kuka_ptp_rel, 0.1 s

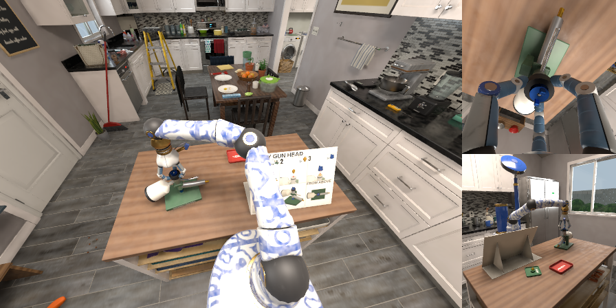R joints 3 62 80 79 -61 87 -111, 493 316 180, 0 0 -100, -100 -5 0, 42, tips 0 -28 146, 25 14 146, -26 15 146. Torso joints 578. Base. Head -10 45. Camera 21 137 744, 70 -12 -71, -17 -98 0

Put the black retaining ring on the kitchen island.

PTP_REL {A1 -0.27, A2 1.51, A3 1.63, A4 -0.38, A5 -1.84, A6 1.60, A7 -10.01}
GRIP(26.6)
SET_torso({t1 1.4})
